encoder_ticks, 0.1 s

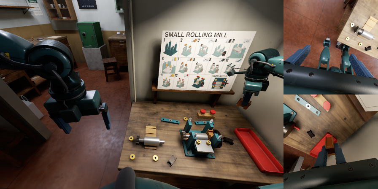R joints 102 73 -101 78 -97 98 -40, 437 -555 206, -10 -19 -98, 69 -72 7, 21. L joints 143 34 -128 126 -54 66 -110, 330 130 269, -1 0 -100, 0 -100 0, 110. Torso joints 428. Base. Camera 115 -11 549, 78 -9 -61, -12 -99 0
3208,2878,900,2934,941,3163,1598,21,3673,2431,597,3482,1428,2800,795,110,428,0,0,2048

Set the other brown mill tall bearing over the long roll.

3194,2871,924,3029,1009,3215,1913,0,3673,2431,597,3482,1428,2800,796,110,428,0,0,2048
